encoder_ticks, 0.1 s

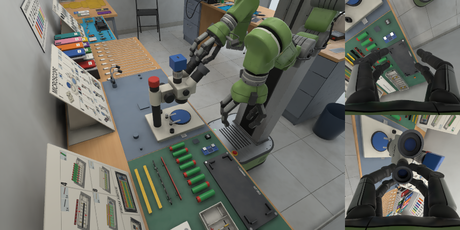R joints -45 0 48 93 101 130 145, 520 65 280, 71 -1 -70, 68 25 69, 24, tips 19 -20 146, 18 20 146, -18 21 145, -18 -20 145. L joints 18 4 79 36 104 165 56, 527 344 200, -1 0 -100, -86 50 1, 59, tips 18 38 147, 18 -37 147, -18 -38 147, -18 38 147. Torso joints 690. Base. Camera 892 616 614, -31 -65 -70, -90 43 0
1532,2050,2597,3107,3196,3532,3703,24,19,-20,146,18,20,146,-18,21,145,-18,-20,145,2251,2091,2944,2454,3235,3926,2690,59,18,38,147,18,-37,147,-18,-38,147,-18,38,147,690,0,0,2048

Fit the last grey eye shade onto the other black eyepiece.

1536,2052,2592,3107,3203,3526,3707,9,17,1,137,22,-10,132,-14,-8,132,-14,9,132,2251,2092,2944,2454,3235,3926,2690,59,18,38,147,18,-38,147,-18,-38,147,-18,38,147,690,0,0,2048
